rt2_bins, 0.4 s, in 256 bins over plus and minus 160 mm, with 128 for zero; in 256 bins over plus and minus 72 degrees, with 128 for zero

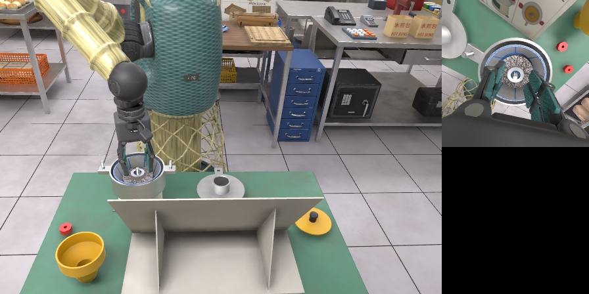R 671 -279 167, -1 0 -100, 1 -100 0, 48. Camera 1412 -339 728, -76 30 -57, 34 94 5

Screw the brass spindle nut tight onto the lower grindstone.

0 168 169 166 128 128 145 145
